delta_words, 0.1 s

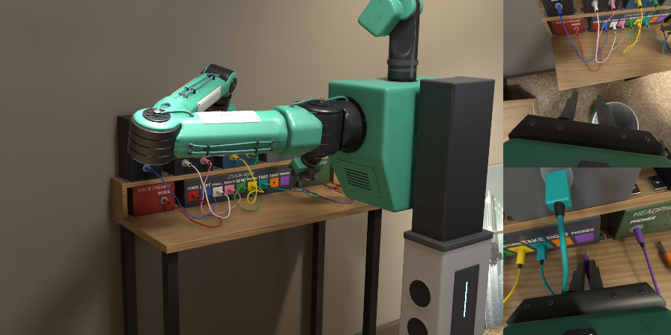R 159 584 2322, -35 77 53, 83 0 56, 10. L -108 345 1793, -12 89 45, 97 1 24, 34. Base. Camera 632, 0 22 97, 100 -1 0

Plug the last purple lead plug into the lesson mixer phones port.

R left 10 up 2 away 19 tipaway 0 close 10 L right 0 B500500500
